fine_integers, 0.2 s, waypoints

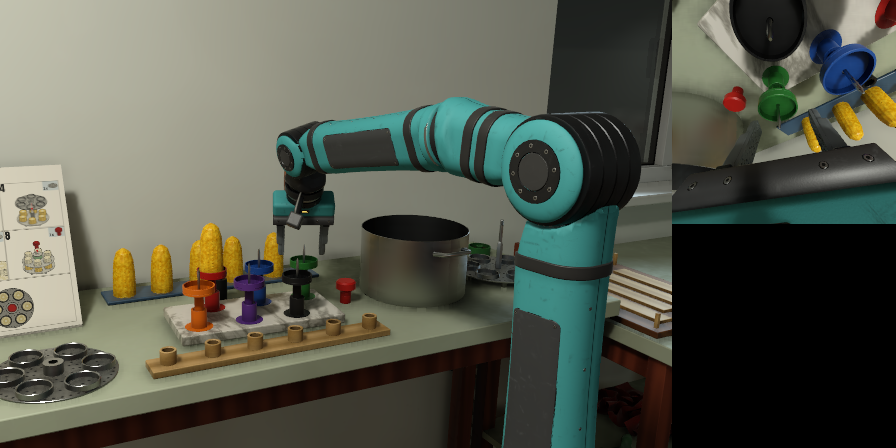R 695 -8 117, 39 -19 -90, 43 90 0, 66. Camera -492 639 505, 83 -50 -24, -51 -86 3
69496,-808,11682,5959,26385,-1367,6648

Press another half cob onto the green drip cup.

74940,-1428,13130,4194,26418,-933,6648
